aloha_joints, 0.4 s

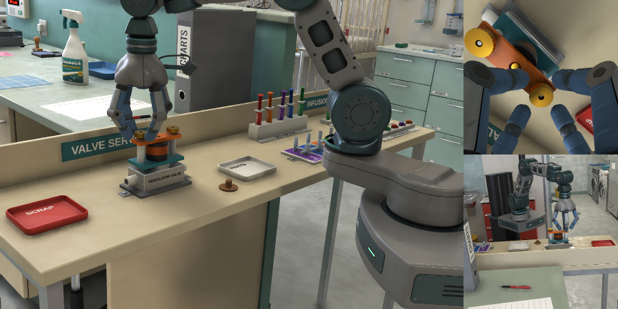R joints 42 -37 25 81 0 74 -50, 613 -146 136, 0 0 -100, 70 71 0, 42, tips 0 -31 157, 30 0 157, 0 30 157, -30 0 157. Torso joints 589. Base. Camera 437 852 439, -1 -94 -33, -100 -1 6
[0.731, -0.648, 0.444, 1.406, -0.007, 1.288, -0.866, 0.26, 0.000, -0.031, 0.157, 0.030, 0.000, 0.157, 0.000, 0.030, 0.157, -0.030, 0.000, 0.157, 0.589, 0.000, 0.000, 0.000]

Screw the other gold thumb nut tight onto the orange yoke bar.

[0.817, -0.759, 0.485, 1.339, -0.012, 1.319, -1.790, 0.26, 0.000, -0.031, 0.157, 0.030, 0.000, 0.157, 0.000, 0.031, 0.157, -0.030, 0.000, 0.157, 0.588, 0.000, 0.000, 0.000]
